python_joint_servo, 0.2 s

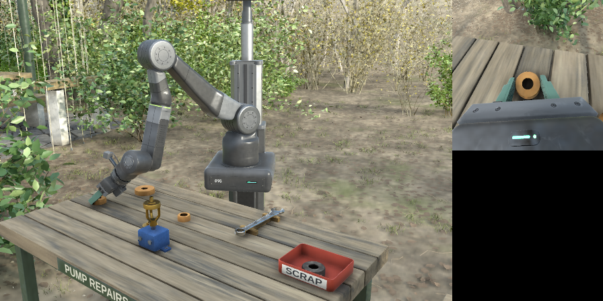R joints 44 61 104 -109 42 -19, 372 -469 23, -15 -74 -66, -98 20 0, 52. Torso joints 481. Base. Camera 1723 226 570, -95 -16 -25, -17 99 -1
arm.servo_j([0.767, 1.061, 1.810, -1.895, 0.735, -0.339])
arm.gripper.move(0.052)
torso.move(0.481)
base.move(0.000, 0.000, 0.000)

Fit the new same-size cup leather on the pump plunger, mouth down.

arm.servo_j([0.750, 1.017, 1.829, -1.868, 0.727, -0.377])
arm.gripper.move(0.047)
